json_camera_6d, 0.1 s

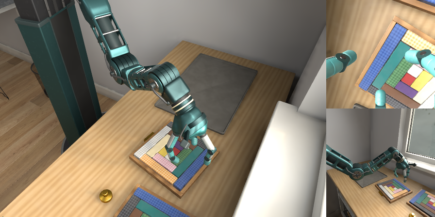R 85 131 728, 13 82 56, -74 -30 60, 83, tips 0 -49 152, 43 25 152, -43 25 152. Base. Camera 1473, 0 -71 -70
{"arm": {"position": [0.085, 0.131, 0.728], "rotation": [-0.662, 0.495, -0.563, -0.739, -0.301, 0.603], "gripper": 0.083, "thumb": [0.000, -0.049, 0.152], "index": [0.043, 0.025, 0.152], "middle": [-0.043, 0.025, 0.152]}, "base": [0.000, 0.000, 0.000]}

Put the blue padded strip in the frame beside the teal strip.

{"arm": {"position": [0.077, 0.112, 0.693], "rotation": [-0.665, 0.480, -0.573, -0.725, -0.230, 0.649], "gripper": 0.084, "thumb": [0.000, -0.050, 0.153], "index": [0.044, 0.025, 0.153], "middle": [-0.044, 0.025, 0.153]}, "base": [0.000, 0.000, 0.000]}
